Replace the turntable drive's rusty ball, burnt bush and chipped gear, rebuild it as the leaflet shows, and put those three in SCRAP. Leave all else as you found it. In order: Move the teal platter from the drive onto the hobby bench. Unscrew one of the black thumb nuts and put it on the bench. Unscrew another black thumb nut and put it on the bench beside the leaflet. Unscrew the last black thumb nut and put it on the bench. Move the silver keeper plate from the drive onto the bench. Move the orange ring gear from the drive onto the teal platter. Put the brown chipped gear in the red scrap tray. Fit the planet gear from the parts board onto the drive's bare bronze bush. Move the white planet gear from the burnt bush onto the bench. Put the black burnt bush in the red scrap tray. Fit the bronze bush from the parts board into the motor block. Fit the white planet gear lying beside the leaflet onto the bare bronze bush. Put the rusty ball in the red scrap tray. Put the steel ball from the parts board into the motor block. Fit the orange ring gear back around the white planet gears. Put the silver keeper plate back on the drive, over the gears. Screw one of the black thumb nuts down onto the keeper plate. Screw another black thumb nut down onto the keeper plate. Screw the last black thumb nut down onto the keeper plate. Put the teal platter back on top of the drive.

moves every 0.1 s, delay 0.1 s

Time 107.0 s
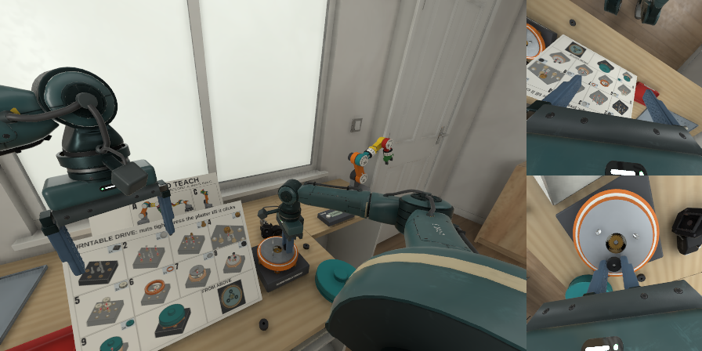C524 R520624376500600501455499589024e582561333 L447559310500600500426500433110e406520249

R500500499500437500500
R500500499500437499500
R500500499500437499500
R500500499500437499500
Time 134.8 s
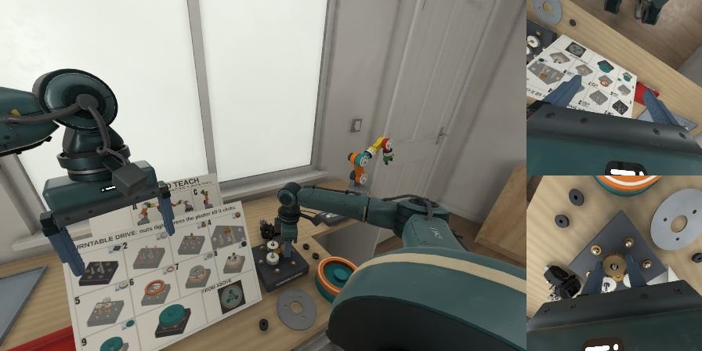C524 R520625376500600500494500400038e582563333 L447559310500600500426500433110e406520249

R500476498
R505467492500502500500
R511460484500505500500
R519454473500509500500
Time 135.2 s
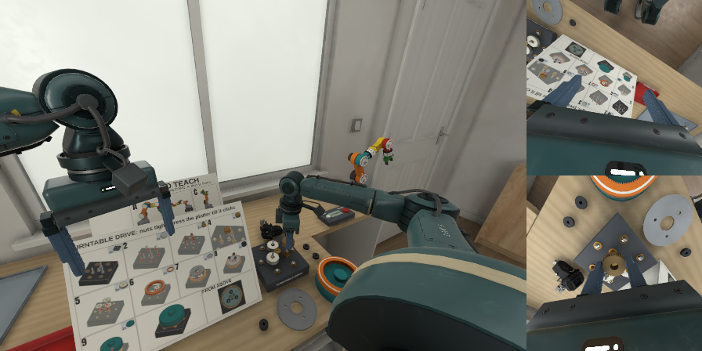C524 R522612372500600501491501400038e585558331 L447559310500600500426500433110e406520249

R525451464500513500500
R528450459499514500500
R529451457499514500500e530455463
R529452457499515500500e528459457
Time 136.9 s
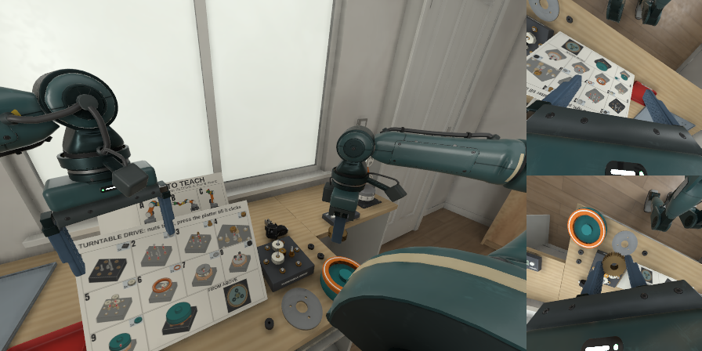C524 R544580340500600500454500411038e607527300 L447559310500600500426500433110e406520249

B515528534
B517532537
B519535541
B520538544
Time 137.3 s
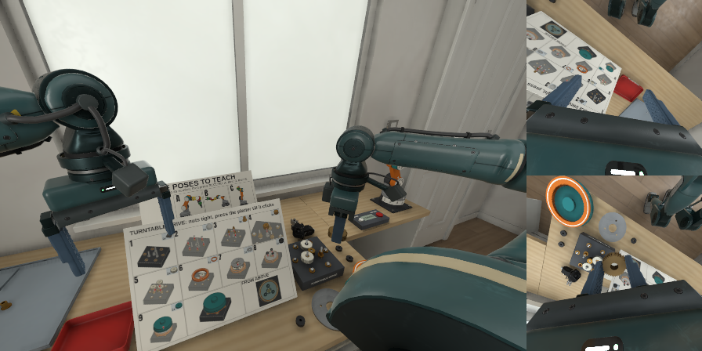C524 R544579341500600500454501411038e603527301 L447559310500600500426500433110e404520247

B520539545
B520539545
B520538544
B520536543
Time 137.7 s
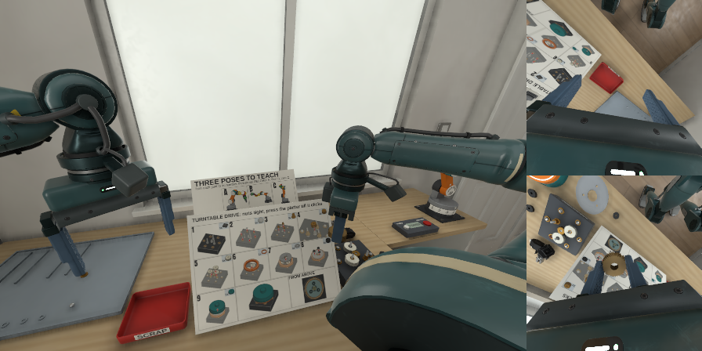C524 R544579341501600500454501411038e607527300 L447559310500600500426500433110e407520249

B518534540
B516530536
B514527532
B512522526
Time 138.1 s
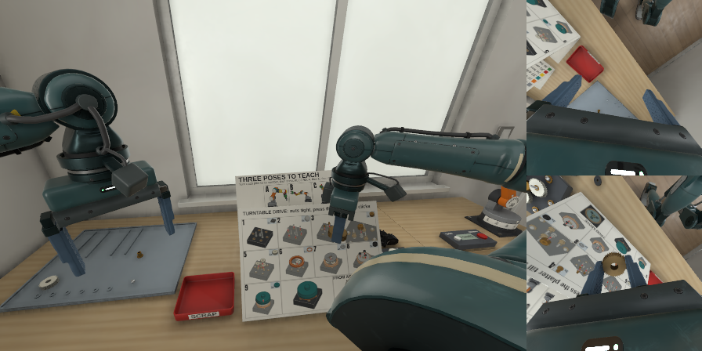C524 R544579340501600500454501411038e607527300 L448559310500600500426500433110e407520249

B510517520
B507511513
R501500500500500501500 B503506507
B504504506
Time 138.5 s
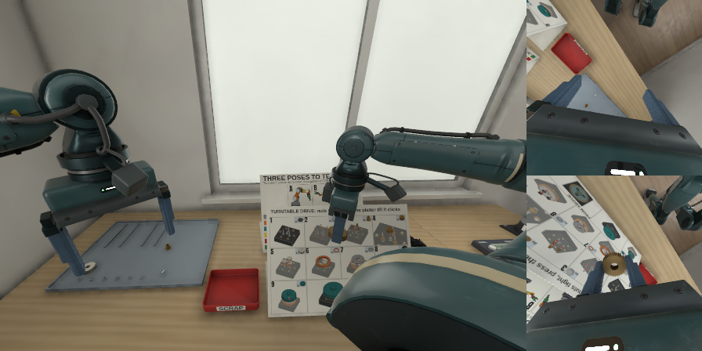C524 R544579341501600500454501411038e607527300 L448559310500600500426500433110e407520249

R501500500 B510507513
B520514526
B530522538
B538529548
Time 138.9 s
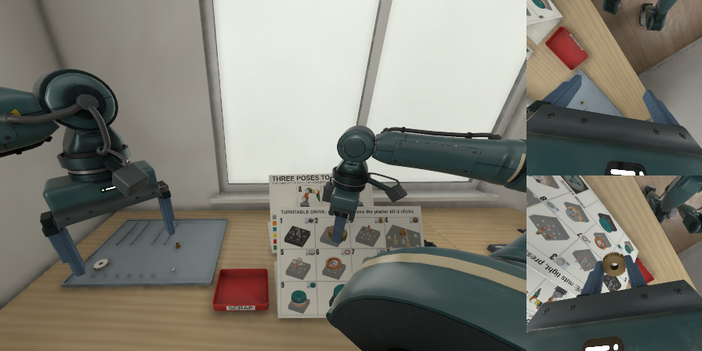C524 R544580341499600501454500411037e603527302 L447559310500600500426500433110e403520248

B543534555
B547537560
B549539563
B548538562
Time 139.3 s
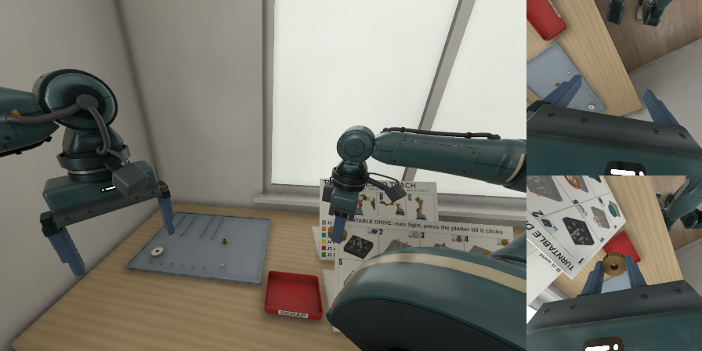C524 R544579341500600500454500411037e602527303 L447559310500600500426500433110e402520247

B545536559
B540532553
B534527545
B526520534
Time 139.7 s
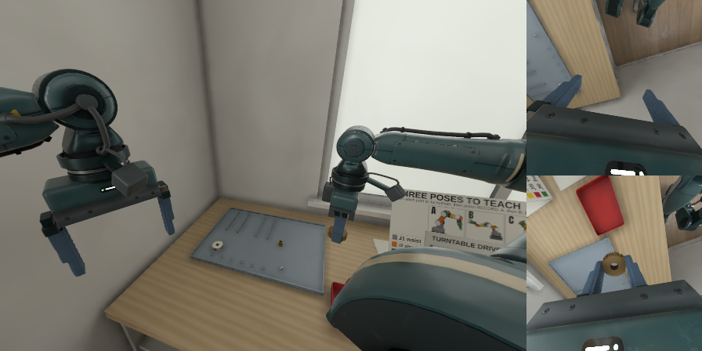C524 R544579340500600500454500411037e604527302 L448559310500600500426500433110e404520248

B518513523
hold
hold
hold
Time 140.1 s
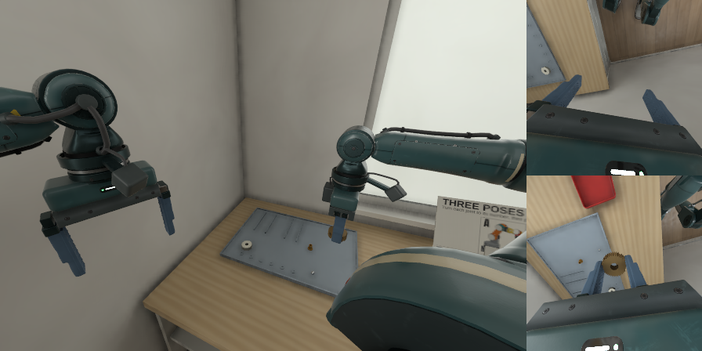C524 R544579340500600500454500411037e608527300 L448559310501600500426500433110e407520249

hold
hold
hold
hold
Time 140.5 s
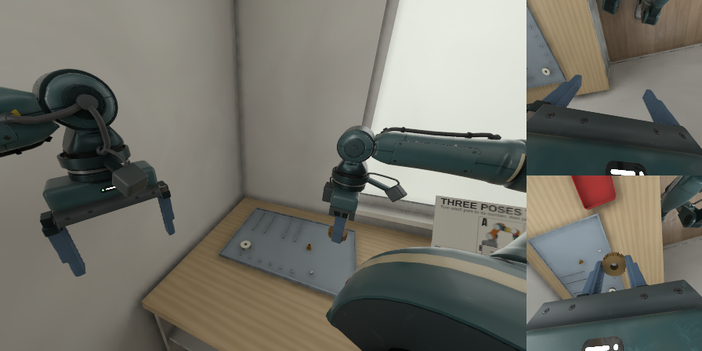C524 R544579341500600500454500411037e607527300 L448559310500600500426500433110e407520249

hold
hold
R509509497500504500500
R519519494500508500500
R530529491500513500500
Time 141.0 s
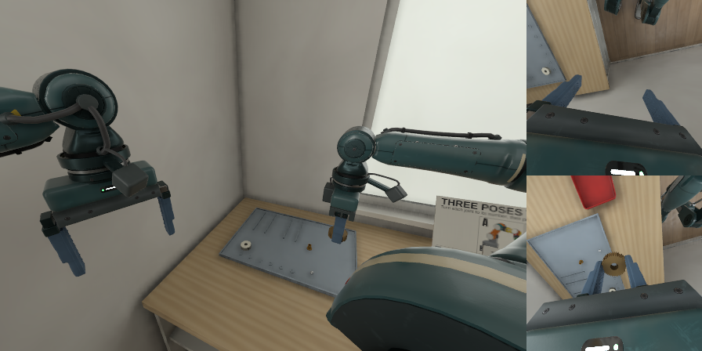C524 R546582340500600500451500413037e608525295 L447559310500600500426500433110e406520249

R537536489500517500500
R542541488500519500500
R543542487500519500500
R543542487500520499500
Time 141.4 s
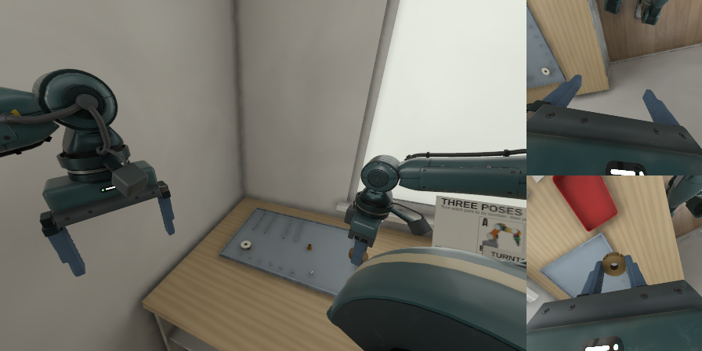C524 R561597335499600500432500427037e610520281 L447559310500600500426500433110e406520249

R543542487500520499500e501498481
R543542487500519499500e502501485
R542543487500519500500e502504491
R539544488500518499500e503506498
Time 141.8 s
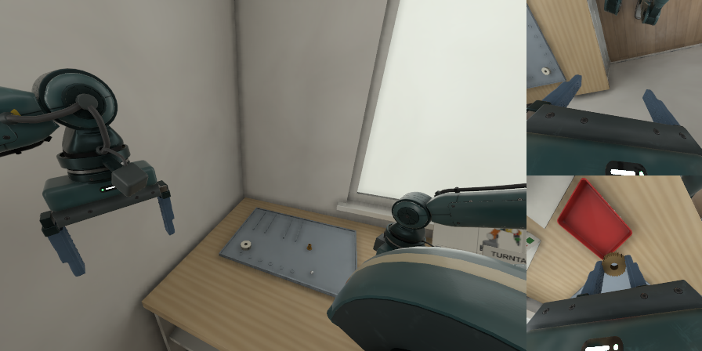C524 R579615330500600500414500449037e611520274 L447559310500600500426500433110e406520249

R535543489500516499500
R524537492500511499500
R514527495500506500500
R505515498
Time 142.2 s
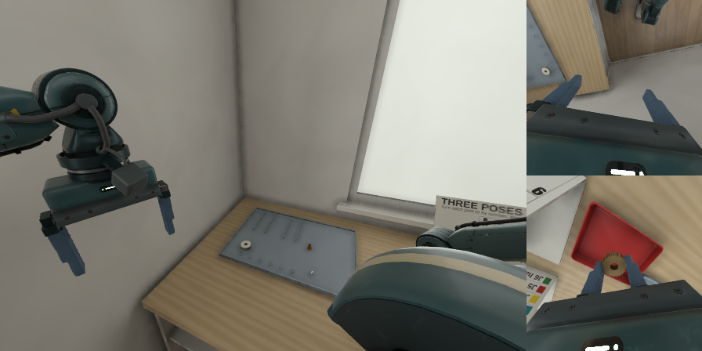C524 R591632326500600500405500467037e612524277 L447559310500600500426500433110e406520249

R502505500
hold
hold
R499509496
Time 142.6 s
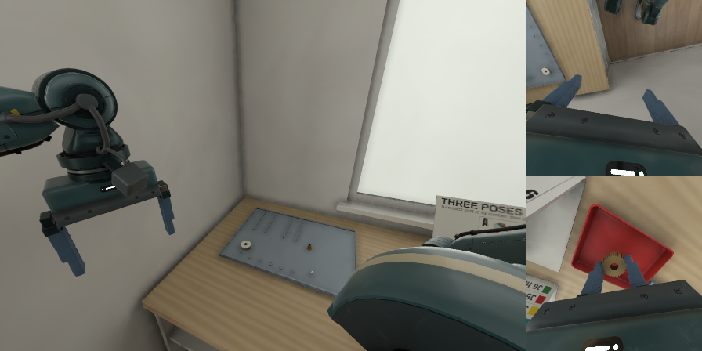C524 R592634326500600500405500468037e612525278 L447559310500600500426500433110e406520249

R499519493
R499520495501500499500e502510508
R500515499
R500509500
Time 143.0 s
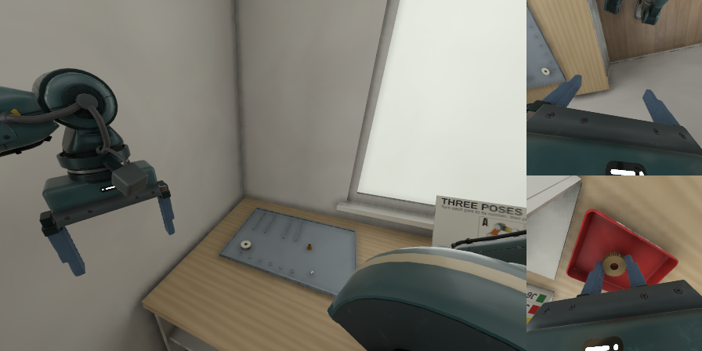C524 R591641324500600501405501468037e613528281 L448559310500600500426500433110e406520249

R500506500500500500510
R500502500500500500508
hold
hold
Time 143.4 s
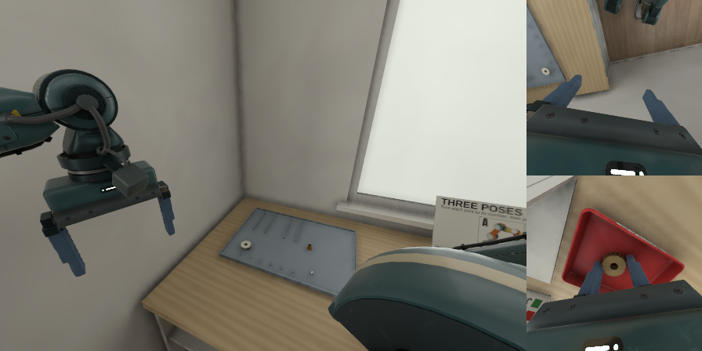C524 R591643324501600501405501468046e613529282 L447559310500600500426500433110e406520249

R500499500
R500494500
R500488500
R500478500
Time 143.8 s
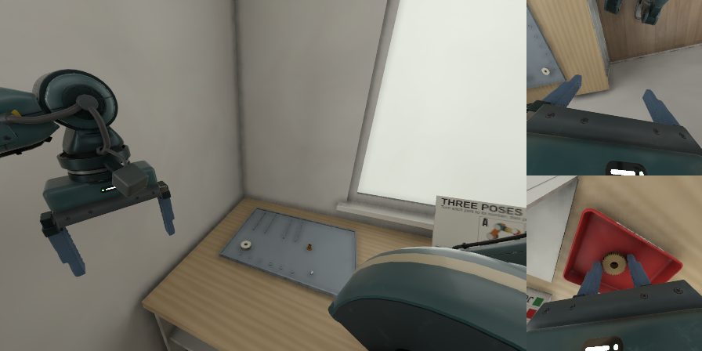C524 R591640324501600501405501468045e612527281 L447559310500600500426500433110e406520249

R498471501500500500509
R489471507500502500500e498490489
R477476514500504501500e499498501
R463485525500507501500e500508520
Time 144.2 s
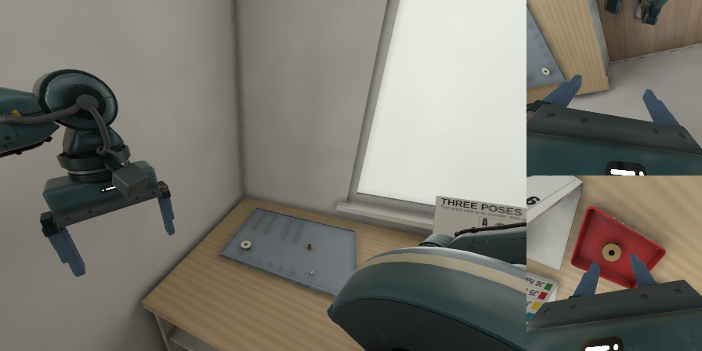C524 R589630326501600501405501470054e612523277 L447559310500600500426500433110e406520249

R452493532499509500500e499516539
R446498536500510500500e496522548
R446501536500510500500e492525551
R446502535500510501500e487527551
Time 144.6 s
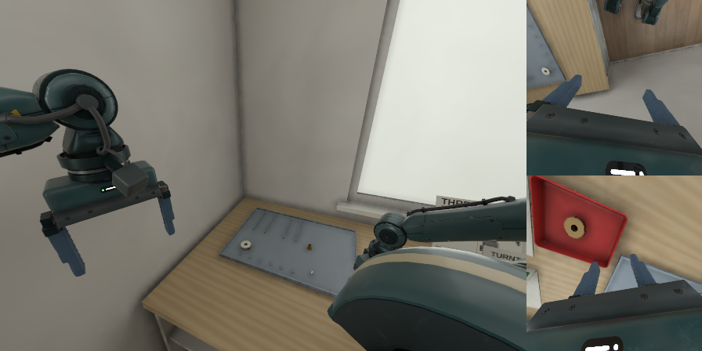C524 R569627339501600500402501482054e611528290 L447559310500600500426500433110e406520249

R445502536500510501500e482529552
R446502536500510500500e477529550
R446501536501510500500e473528547
R446502534501510500500
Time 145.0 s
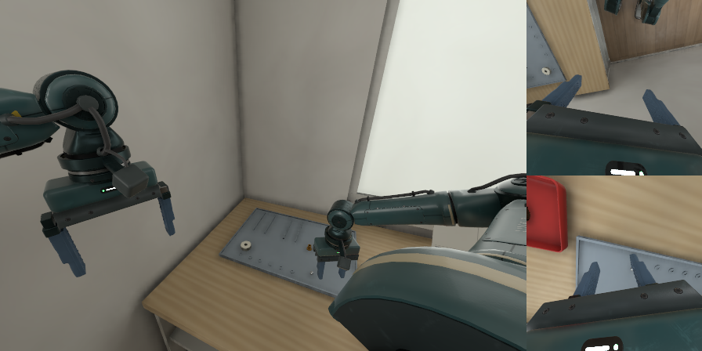C524 R547628354501600500400501497054e604540311 L447559310500600500426500433110e406520249

R446501535501510501500
R447502535500510501500
R447502535500510500500
R446501535500510500500
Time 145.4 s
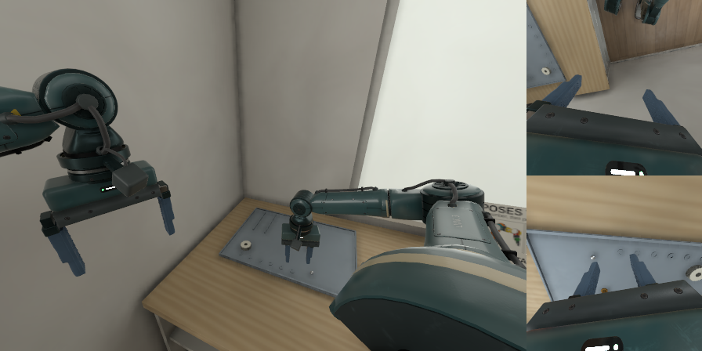C524 R522629370500600500401500513054e584554333 L447559310500600500426500433110e406520249

R446501535501510500500e448518528
R447502535501510500500e444513525
R447502535501510500500
R448505535500509501500
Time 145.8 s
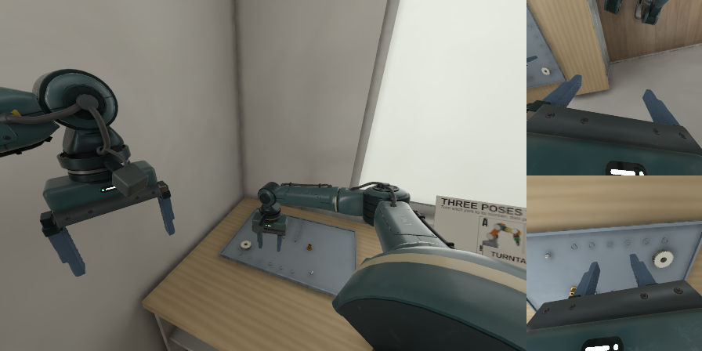C524 R500629385501600500404501527054e561561343 L447559310500600500426500433110e406520249

R452510532500509501500
R465515524501507500500
R479518515
R492513508502501500500
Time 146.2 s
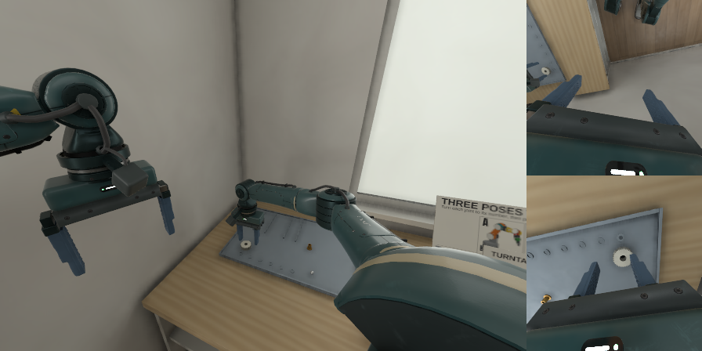C524 R485634395500600499407501537054e539565346 L448559310500600500426500433110e407520249

hold
hold
hold
hold
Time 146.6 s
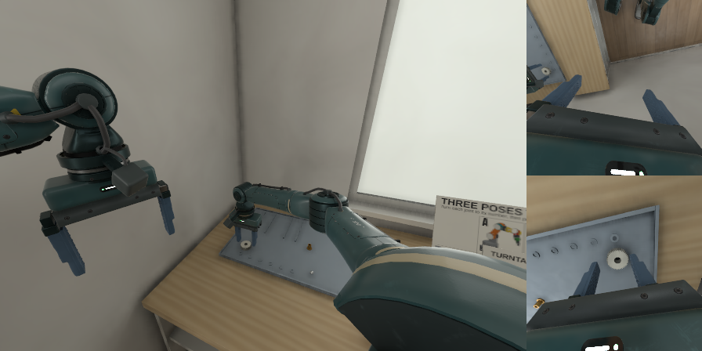C524 R484635396500600500407500537054e538566346 L447559310500600500426500433110e406520249

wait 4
R500501502
R499502503499500500500
R498503504
R497503503
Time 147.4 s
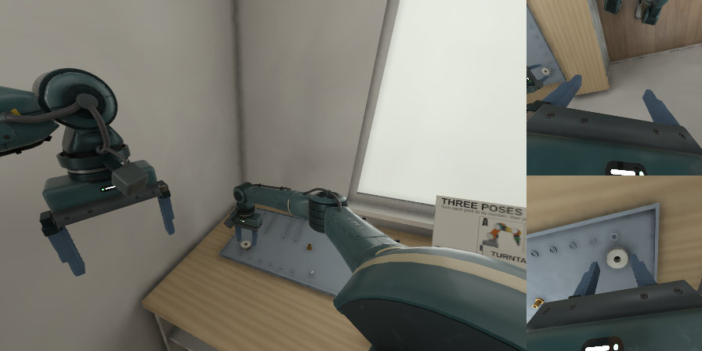C524 R484636397500600500407500537054e537566346 L447559310500600500426500433110e406520249

R498504502
R499505501
R500506501
R500506500
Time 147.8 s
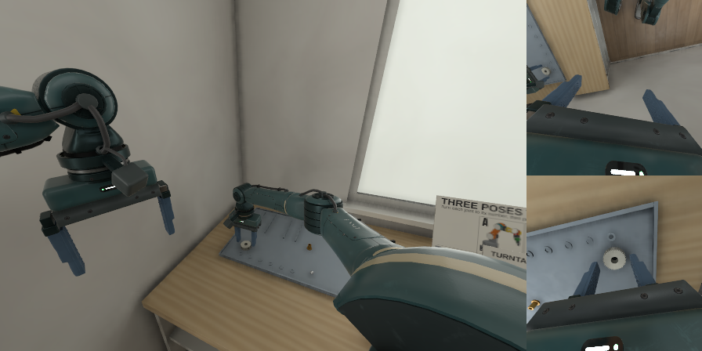C524 R483637398500600500407500537054e535567345 L447559310500600500426500433110e406520249

R500506500
R500505500
R500505500
R500505500
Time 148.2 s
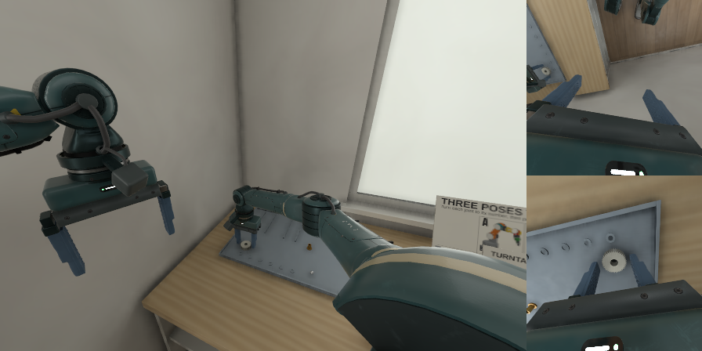C524 R483640398500600500407500537054e534568345 L447559310500600500426500433110e406520249

R500506500
R500505500
R500505500
R500505500
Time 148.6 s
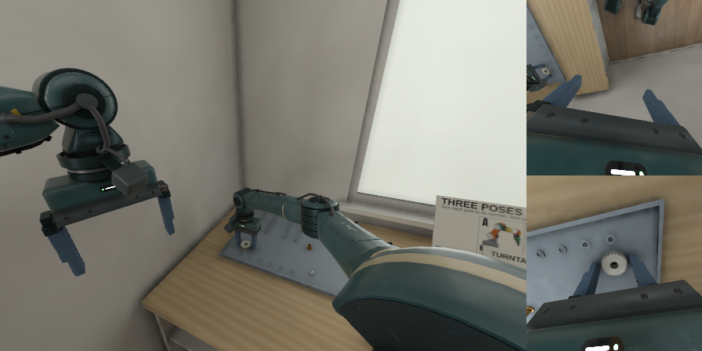C524 R483642398500600500407500537054e533569345 L447559310500600500426500433110e406520249

R500500500
hold
hold
hold
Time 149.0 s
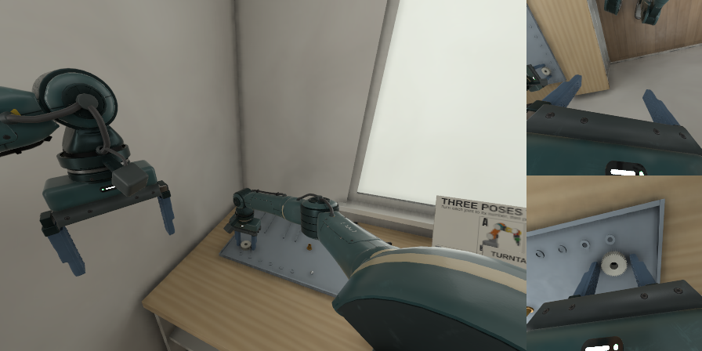C524 R483642398500600500407500537054e533569345 L447559310500600500426500433110e406520249

hold
hold
R501500500500500500477
hold
hold
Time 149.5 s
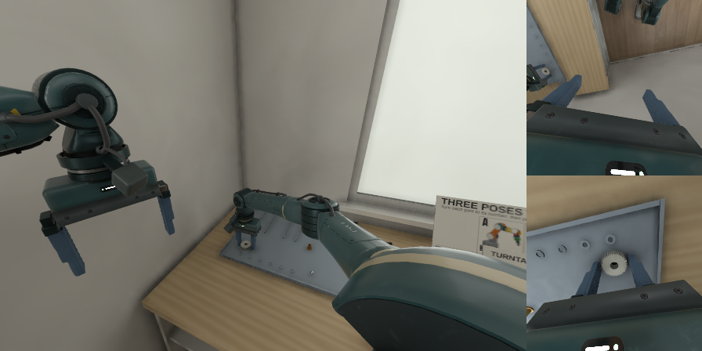C524 R483642398500600500407500537040e533569345 L447559310500600500426500433110e406520249

hold
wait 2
R500499500500500500492
R500497500
R500493500
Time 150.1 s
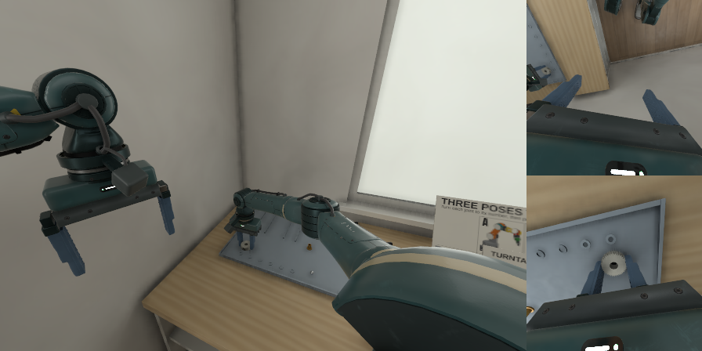C524 R483642398500600500407500537038e533569345 L447559310500600500426500433110e406520249

R500489500
R500482500
R499470500
R499457500
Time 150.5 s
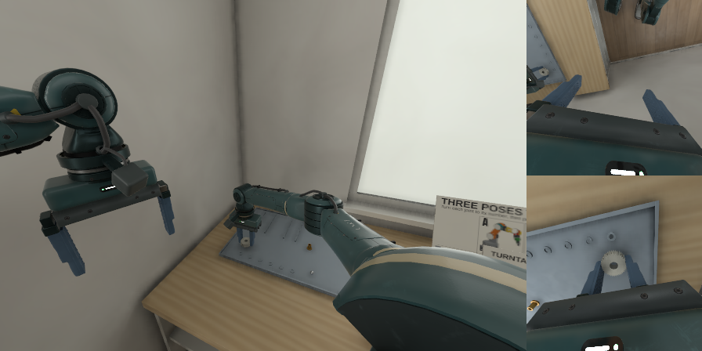C524 R483634397500600500407500537038e536566346 L447559310500600500426500433110e406520249

R500444501
R500436500
R500434500e504470504
R500440500
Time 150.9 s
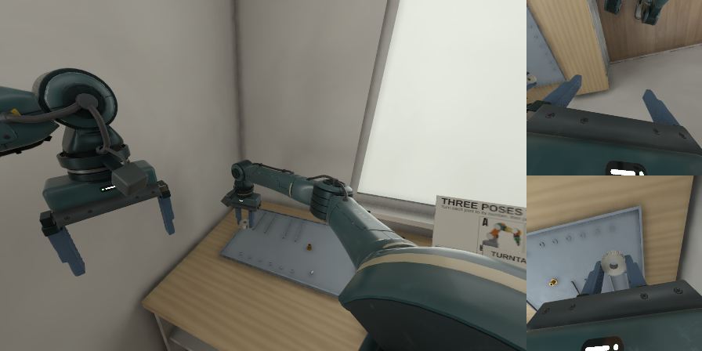C524 R483609398500600500407500537038e539556347 L447559310500600500426500433110e406520249

R500453500
R500469500
R500485500
R500495500500500500504
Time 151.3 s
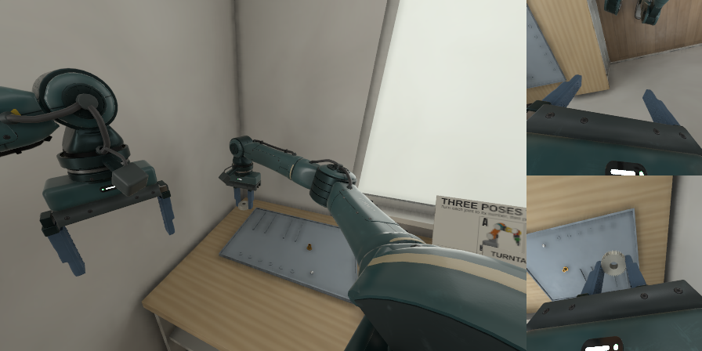C524 R483594398500600500407500537037e539550348 L447559310500600500426500433110e406520249

hold
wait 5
B497498496
B489493487
B479486474
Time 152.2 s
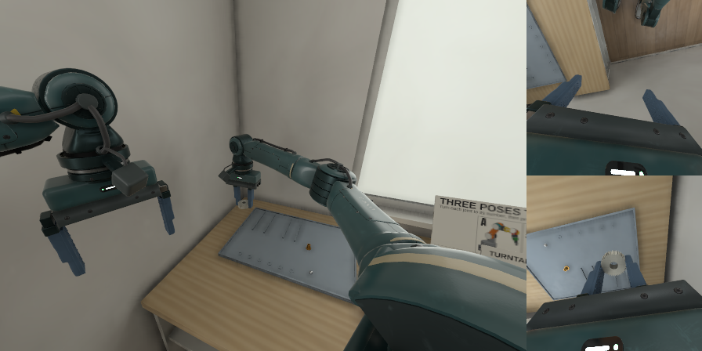C524 R484595397501600500407501537037e539550348 L448559310501600500426500433110e407520249

B469479462
B461474452
R501500500500500501500 B454470444
B450468439
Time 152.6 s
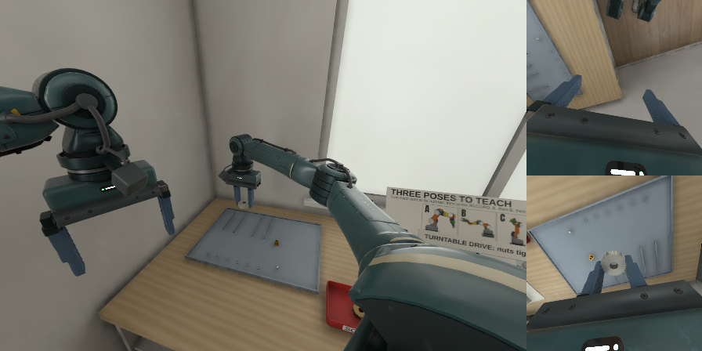C524 R484595398500600500407500537037e534550349 L448559310500600499426500433110e403520247

B448468437
B449469438
B452470441
B458472447
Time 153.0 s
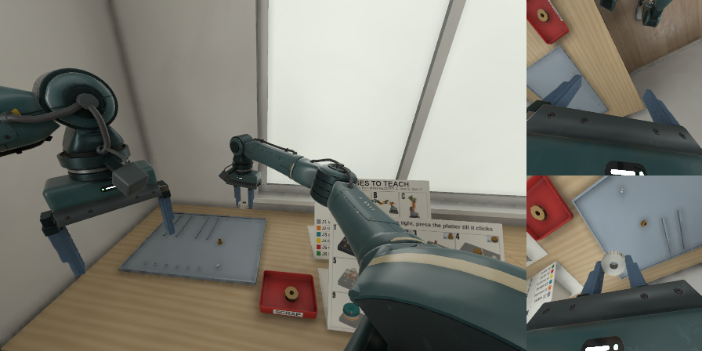C524 R483595398500600500407500537037e539550348 L447559310500600499426500433110e406520249

B465477456
B473482466
B483489478
B493495490
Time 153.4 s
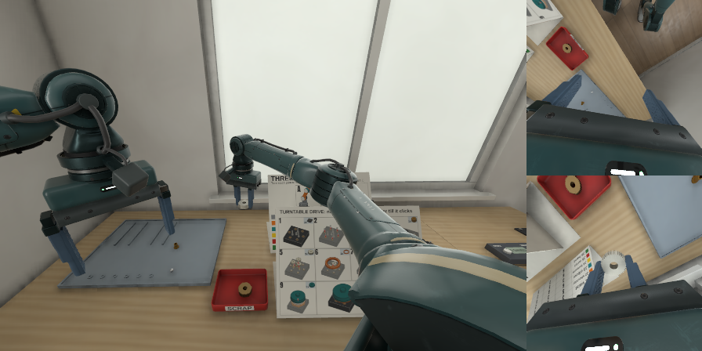C524 R483594398499600500407499537037e538550348 L447559310500600500426500433110e406520249

B497497495
B497493493
B493487485
B489481478
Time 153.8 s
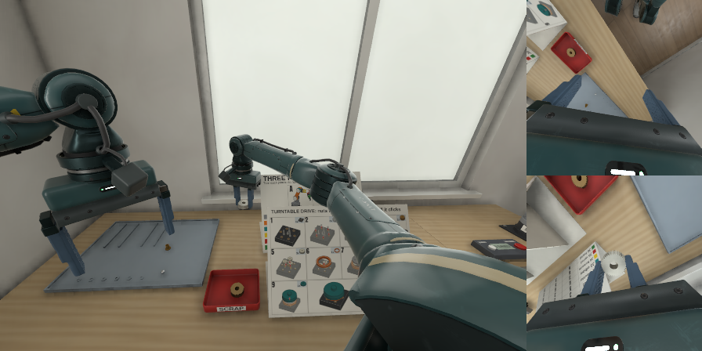C524 R483594398500600500407500537037e538550348 L448559310500600500426500433110e406520249

B485476472
B483472468
B481469464
B480466461
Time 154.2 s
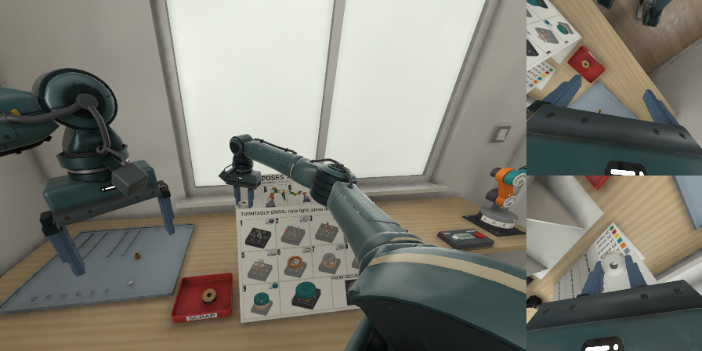C524 R483595398500600500407500537037e539550348 L448559310500600500426500433110e407520249

B478464458
B477463456
B477463455
B478464456
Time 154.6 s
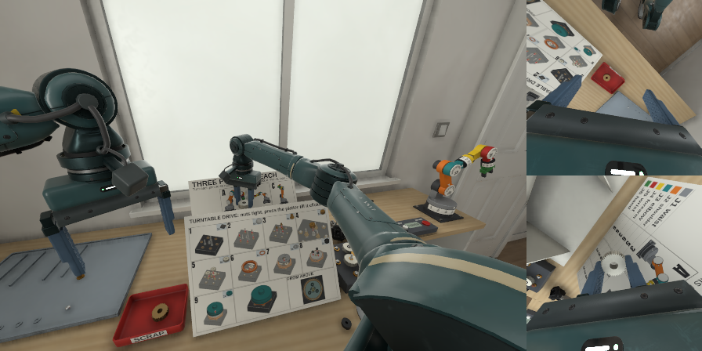C524 R483595398500600500407500537037e539550348 L447559310500600499426500433110e406520249

B479465458
B480467461
B481469464
B484473468
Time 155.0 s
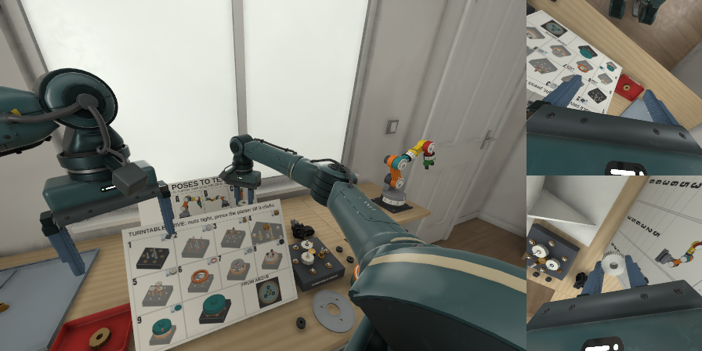C524 R483595398500600500407500537037e539550348 L447559310500600499426500433110e406520249

B486477473
B490482479
B492487485
B496492491
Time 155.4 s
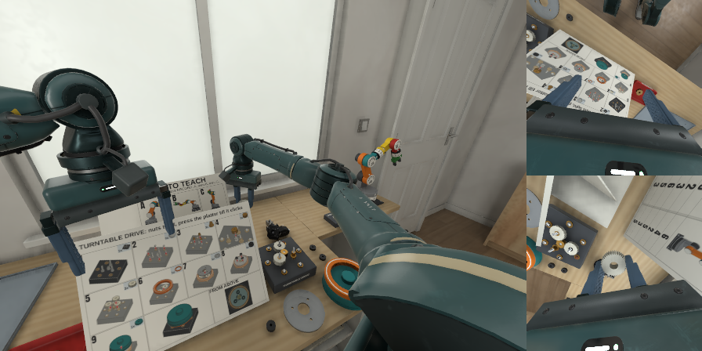C524 R483595398499600500407500537037e539550348 L447559310500600499426500433110e406520249

hold
hold
hold
hold
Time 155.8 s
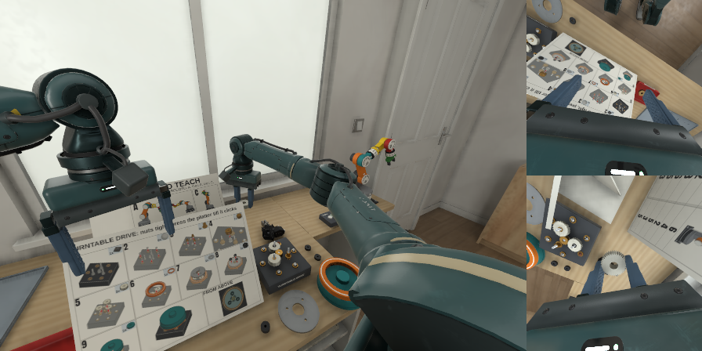C524 R483595398500600500407500537037e539550348 L447559310500600500426500433110e407520249

hold
hold
hold
R509492494500509500500
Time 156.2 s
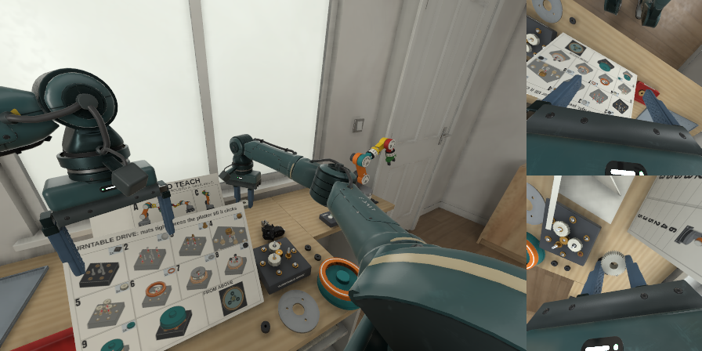C524 R483595398500600500407500537037e539550348 L447559310500600500426500433110e406520249

R520486488500519500500
R536486479500533500500
R547492472499544500500
R553498468499550500500
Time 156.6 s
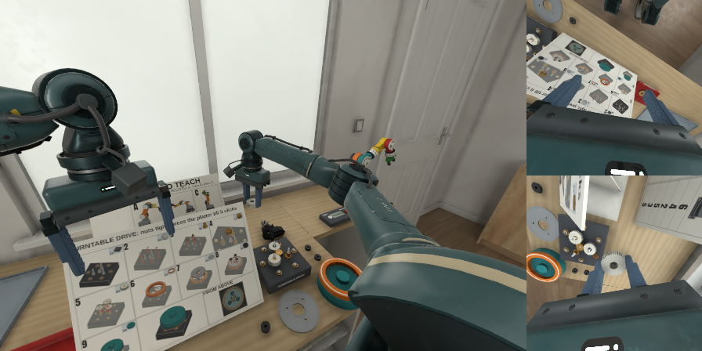C524 R494590391500600501425499566037e549550347 L447559310500600500426500433110e406520249

R554504467499551500500
R550519468499548500500
R544535473499542500500
R530551482499529500500
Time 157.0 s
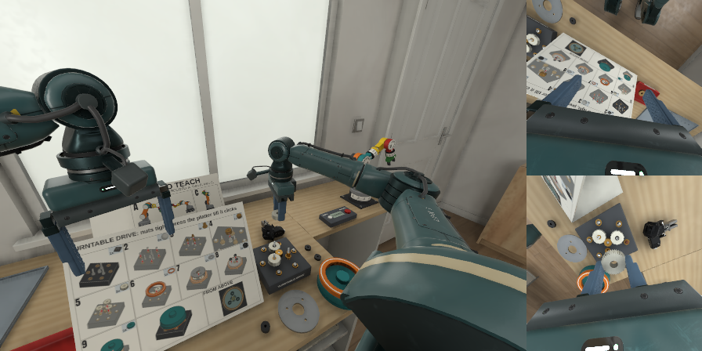C524 R517597377500600501492499600037e580551336 L447559310500600500426500433110e406520249

R517558490500516500500
R507552496500507500500
R502538498500502500500
R500520500
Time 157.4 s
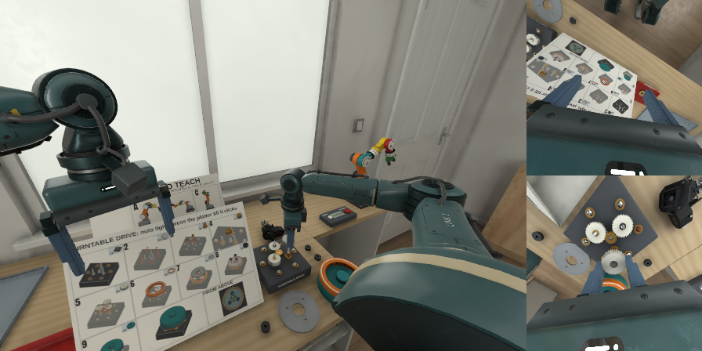C524 R521616374500600500507500600037e584553333 L447559310500600500426500433110e406520249

hold
R500500500
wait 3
R499499500
hold
